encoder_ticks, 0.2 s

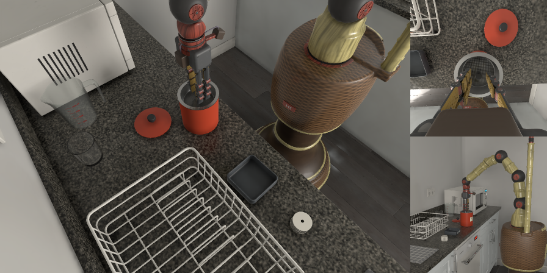R joints 14 9 24 95 0 52 -9, 557 -127 1060, -1 0 -100, -7 -100 0, 39. Torso joints 246. Base. Camera 888 324 1666, -33 -43 -84, -75 66 -4
2202,2149,2321,3133,2045,2642,1940,39,246,0,0,2048

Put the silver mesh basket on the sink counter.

2203,2150,2330,3139,2049,2621,1937,11,246,0,0,2048
